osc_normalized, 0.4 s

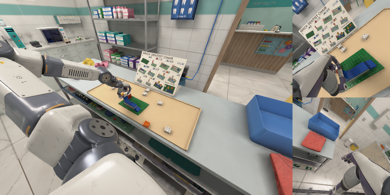R 351 -486 307, 0 0 -100, 100 0 0, 96, tips 15 -12 123, 21 106 124, 4 106 125, -13 107 122, -28 104 102. L 326 578 91, 1 -3 -100, -96 -27 0, 15, tips 17 -27 107, 18 -69 108, 6 -45 63, -11 -42 56, -22 -42 51. Base. Head 52 39. Camera 103 67 518, 48 61 -63, 78 -62 0

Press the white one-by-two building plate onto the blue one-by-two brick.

[0.000, 0.000, 0.000, 0.000, 0.000, 0.000, -1.00, 0.000, 0.000, 0.000, 0.000, 0.000, 0.000, 0.000, 0.000, 0.000, 0.000, 0.000, 0.000, 0.000, 0.000, 0.000, 0.000, 0.002, -0.054, -0.017, -0.004, 0.013, 0.99, 0.006, -0.013, -0.008, 0.000, 0.009, -0.003, 0.000, 0.000, 0.000, 0.000, 0.000, 0.000, 0.000, 0.000, 0.000, 0.000, 0.000, 0.000, 0.000, 0.000]
